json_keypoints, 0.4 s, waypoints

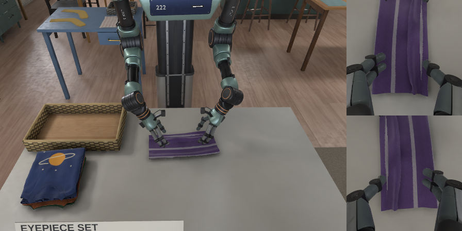R 286 -84 51, 8 52 -85, 100 0 10, 75, tips 0 -47 145, 12 46 147, -12 46 147. L 285 85 52, 8 -52 -85, -100 0 -9, 76, tips 0 47 145, 12 -46 147, -12 -46 147. Base. Camera 1075 -114 872, -75 7 -66, 9 100 0
{"right": {"points": [275.7, -146.8, 152.7, 238.4, -84.3, 46.0, 333.2, -84.6, 55.3], "thumb": [0.0, -46.6, 145.4], "index": [11.5, 45.7, 146.6], "middle": [-11.5, 46.0, 146.9]}, "left": {"points": [275.2, 147.4, 153.8, 237.1, 84.8, 47.4, 332.3, 84.7, 56.3], "thumb": [0.0, 46.8, 145.3], "index": [11.5, -45.8, 146.6], "middle": [-11.5, -46.0, 146.8]}, "base": [0.0, 0.0, 0.000]}

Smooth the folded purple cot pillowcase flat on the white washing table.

{"right": {"points": [275.3, -146.4, 145.4, 236.9, -84.3, 38.7, 332.7, -84.5, 47.5], "thumb": [0.0, -46.2, 145.4], "index": [11.5, 45.5, 146.3], "middle": [-11.5, 46.1, 146.8]}, "left": {"points": [274.1, 147.5, 146.3, 236.2, 84.9, 40.0, 331.0, 84.9, 48.8], "thumb": [0.0, 46.5, 145.3], "index": [11.5, -46.3, 146.4], "middle": [-11.5, -45.6, 146.8]}, "base": [0.2, 0.0, 0.000]}
